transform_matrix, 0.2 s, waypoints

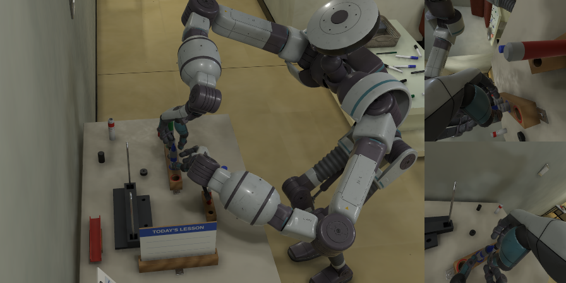R 744 -58 156, 0 0 -100, 42 -91 0, 38, tips 20 29 153, 34 87 154, 9 87 154. L 732 -27 85, 43 -73 -52, 86 51 0, 29, tips 21 -34 153, 34 -84 154, 9 -83 154. Base. Camera 1307 1384 1384, -35 -70 -62, -91 41 4
right matrix: 0.905 0.425 0.002 0.744 0.425 -0.905 0.005 -0.058 0.004 -0.004 -1.000 0.156; gripper: 0.038; thumb: 0.020 0.029 0.153; index: 0.034 0.087 0.154; middle: 0.009 0.087 0.154
left matrix: -0.264 0.862 0.432 0.732 0.452 0.506 -0.735 -0.027 -0.852 0.001 -0.523 0.085; gripper: 0.029; thumb: 0.021 -0.034 0.153; index: 0.034 -0.084 0.154; middle: 0.009 -0.083 0.154
base: 0.000 0.000 0.000

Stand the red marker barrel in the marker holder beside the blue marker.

right matrix: 0.886 0.463 0.001 0.750 0.463 -0.886 0.005 -0.068 0.004 -0.004 -1.000 0.181; gripper: 0.037; thumb: 0.021 0.030 0.153
left matrix: -0.340 0.821 0.459 0.729 0.429 0.570 -0.701 -0.018 -0.837 -0.041 -0.546 0.094; gripper: 0.024; thumb: 0.022 -0.036 0.153; index: 0.034 -0.081 0.154; middle: 0.009 -0.080 0.154
